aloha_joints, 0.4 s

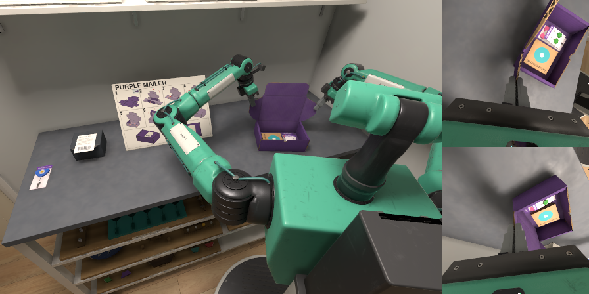R joints 107 33 -102 79 -62 70 -34, 708 -127 176, 10 40 -91, -97 25 1, 2. L joints 85 40 -66 89 92 -90 -15, 675 184 186, 17 -34 -93, -89 -45 0, 2. Torso joints 509. Base. Camera -269 270 747, 74 4 -67, 9 -99 4
[1.486, 0.704, -1.147, 1.560, 1.598, -1.563, -0.261, 0.02, 1.864, 0.578, -1.786, 1.370, -1.089, 1.213, -0.591, 0.02, 0.509, 0.000, 0.000, 0.000]

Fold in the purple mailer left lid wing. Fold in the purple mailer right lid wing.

[1.495, 0.720, -1.167, 1.683, 1.492, -1.543, 0.135, 0.00, 1.957, 0.604, -1.891, 1.531, -1.182, 1.075, -0.162, 0.00, 0.509, 0.000, 0.000, 0.000]
